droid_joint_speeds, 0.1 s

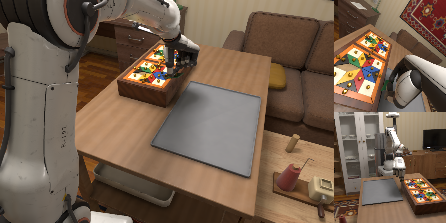R joints 13 18 95 -23 37 11, 713 -163 119, -1 -1 -100, 91 -42 0, 0, tips 24 52 155, 26 79 157, 9 62 100, -14 57 89, -30 56 80. Torso joints 342. Base. Camera -87 -218 578, 77 8 -63, 13 -99 3

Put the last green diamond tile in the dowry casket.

[-0.57, 0.18, -0.28, -1.07, 0.66, 1.47, 1.00, 0.000, 0.000, 0.000, 0.000, 0.000, 0.000, 0.000, 0.000, 0.000, 0.000, 0.000, 0.000, 0.000, 0.000, 0.000, 0.000, 0.000, 0.000, 0.00]
